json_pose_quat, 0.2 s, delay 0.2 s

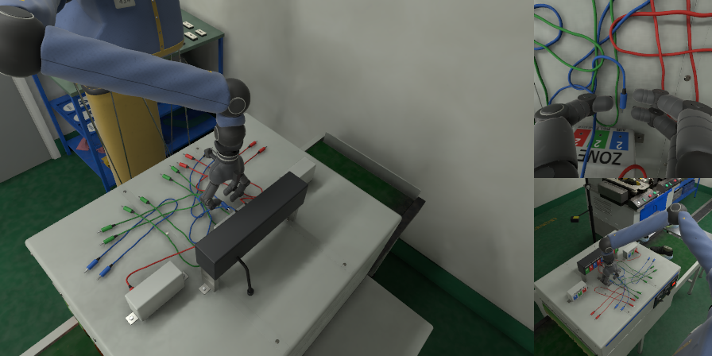R 804 -203 25, 0 -8 -100, 4 100 -8, 27, tips 0 -26 158, 15 24 160, -15 23 160. Base. Camera 1302 -660 887, -41 54 -74, 73 68 9
{"arm": {"position": [0.804, -0.203, 0.025], "rotation": [0.001, -0.022, -0.999, 0.039], "gripper": 0.027, "thumb": [0.000, -0.026, 0.158], "index": [0.015, 0.024, 0.160], "middle": [-0.015, 0.023, 0.160]}, "base": [0.000, 0.000, 0.000]}

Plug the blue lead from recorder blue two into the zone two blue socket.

{"arm": {"position": [0.804, -0.202, 0.002], "rotation": [0.002, -0.027, -0.998, 0.052], "gripper": 0.015, "thumb": [0.000, -0.021, 0.158], "index": [0.015, 0.016, 0.160], "middle": [-0.015, 0.015, 0.160]}}
